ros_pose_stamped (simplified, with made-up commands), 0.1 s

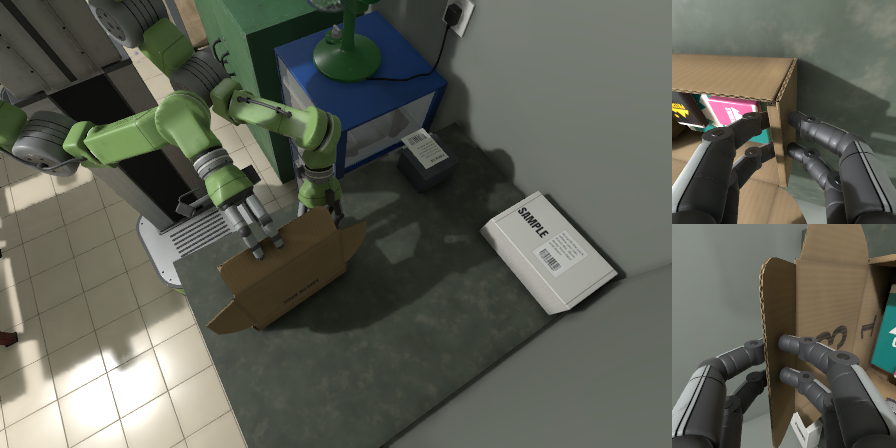R 594 165 260, 90 2 -44, -44 -1 -90, 0, tips 18 -12 146, 18 2 143, -18 2 143, -18 -12 147. L 546 305 63, 37 -23 -90, 6 97 -23, 5, tips 18 10 146, 18 -11 146, -18 -12 146, -18 9 146. Base. Camera 821 137 799, -33 26 -91, 57 82 2
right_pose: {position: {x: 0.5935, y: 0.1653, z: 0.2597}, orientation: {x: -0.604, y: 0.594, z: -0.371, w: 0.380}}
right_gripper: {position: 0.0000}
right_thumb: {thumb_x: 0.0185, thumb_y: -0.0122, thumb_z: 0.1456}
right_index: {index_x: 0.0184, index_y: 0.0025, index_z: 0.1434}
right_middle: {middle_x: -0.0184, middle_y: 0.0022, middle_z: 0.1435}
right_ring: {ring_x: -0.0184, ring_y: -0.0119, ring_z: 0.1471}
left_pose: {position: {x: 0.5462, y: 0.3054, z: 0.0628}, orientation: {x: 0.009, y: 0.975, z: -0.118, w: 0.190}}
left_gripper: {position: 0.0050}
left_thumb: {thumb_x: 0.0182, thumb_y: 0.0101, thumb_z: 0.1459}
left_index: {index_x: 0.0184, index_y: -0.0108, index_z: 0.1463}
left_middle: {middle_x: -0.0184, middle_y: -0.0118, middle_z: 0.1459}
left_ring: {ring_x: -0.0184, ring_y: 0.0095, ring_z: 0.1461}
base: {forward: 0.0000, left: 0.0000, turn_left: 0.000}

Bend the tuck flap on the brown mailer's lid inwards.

right_pose: {position: {x: 0.5971, y: 0.1648, z: 0.2298}, orientation: {x: -0.592, y: 0.579, z: -0.394, w: 0.399}}
right_thumb: {thumb_x: 0.0185, thumb_y: -0.0042, thumb_z: 0.1427}
right_index: {index_x: 0.0184, index_y: -0.0045, index_z: 0.1404}
right_middle: {middle_x: -0.0184, middle_y: -0.0054, middle_z: 0.1398}
right_ring: {ring_x: -0.0184, ring_y: 0.0088, ring_z: 0.1382}
left_pose: {position: {x: 0.5465, y: 0.3058, z: 0.0630}, orientation: {x: 0.010, y: 0.975, z: -0.119, w: 0.190}}
left_gripper: {position: 0.0000}
left_thumb: {thumb_x: 0.0182, thumb_y: 0.0009, thumb_z: 0.1416}
left_index: {index_x: 0.0184, index_y: 0.0066, index_z: 0.1385}
left_middle: {middle_x: -0.0184, middle_y: 0.0028, middle_z: 0.1394}
left_ring: {ring_x: -0.0184, ring_y: -0.0067, ring_z: 0.1385}
